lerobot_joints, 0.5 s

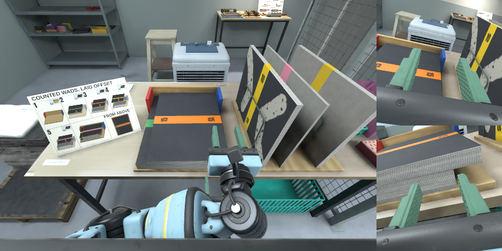R joints 14 21 -60 92 -86 -60 -72, 415 -103 66, 100 0 1, 0 -100 -1, 50. L joints 44 -8 -76 109 -56 -92 -120, 412 -102 354, 100 -1 1, -1 -100 0, 50. Torso joints 506. Base. Head 0 45. Camera 111 1 674, 71 0 -70, 0 -100 0
{"right_j1.pos": 13.9, "right_j2.pos": 20.9, "right_j3.pos": -60.5, "right_j4.pos": 92.0, "right_j5.pos": -85.6, "right_j6.pos": -59.7, "right_j7.pos": -72.1, "right_grip.pos": 45, "left_j1.pos": 44.0, "left_j2.pos": -7.7, "left_j3.pos": -75.6, "left_j4.pos": 108.8, "left_j5.pos": -55.9, "left_j6.pos": -92.0, "left_j7.pos": -120.1, "left_grip.pos": 45, "t1.pos": 505.6, "forward.pos": 0.0, "left.pos": 0.0, "turn_left.pos": 0.0, "pan.pos": 0.1, "tilt.pos": 44.7}

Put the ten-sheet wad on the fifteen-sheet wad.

{"right_j1.pos": 13.9, "right_j2.pos": 21.0, "right_j3.pos": -60.5, "right_j4.pos": 92.0, "right_j5.pos": -85.7, "right_j6.pos": -59.7, "right_j7.pos": -72.1, "right_grip.pos": 45, "left_j1.pos": 44.0, "left_j2.pos": -7.7, "left_j3.pos": -75.6, "left_j4.pos": 108.9, "left_j5.pos": -55.9, "left_j6.pos": -92.0, "left_j7.pos": -120.1, "left_grip.pos": 45, "t1.pos": 505.6, "forward.pos": 6.6, "left.pos": -78.8, "turn_left.pos": 0.1, "pan.pos": 0.0, "tilt.pos": 44.7}
